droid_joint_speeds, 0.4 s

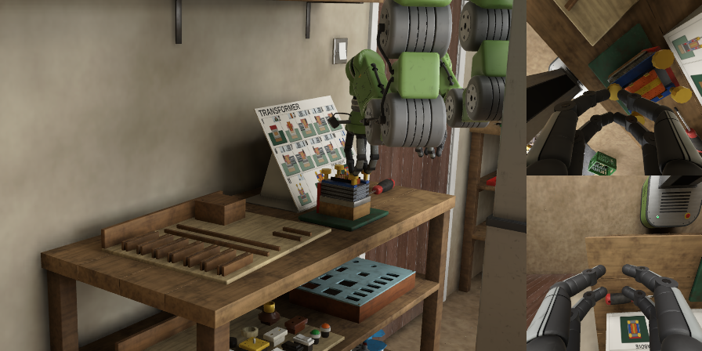R joints 51 -23 86 50 60 -148 -80, 332 -504 135, 0 0 -100, 0 100 0, 22, tips 18 -19 147, 18 19 147, -18 19 147, -18 -19 146. L joints -50 -10 78 45 61 -149 -107, 357 -139 140, 0 0 -100, 78 -62 0, 9, tips 19 11 145, 18 -14 145, -18 -6 143, -18 6 143. Torso joints 766. Base. Camera -512 1476 536, 57 -79 -22, -81 -59 2

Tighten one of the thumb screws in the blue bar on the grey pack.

[0.00, 0.02, -0.04, 0.05, 0.06, -0.08, 0.06, 0.82, 0.000, 0.000, 0.000, 0.000, 0.000, 0.000, 0.000, 0.000, 0.000, 0.000, 0.000, 0.000, 0.00, -0.10, -0.03, 0.22, 0.20, -0.26, -1.88, 1.00, 0.000, 0.000, 0.000, 0.000, 0.000, 0.000, 0.000, 0.000, 0.000, 0.000, 0.000, 0.000, -0.005, 0.000, 0.000, 0.000]
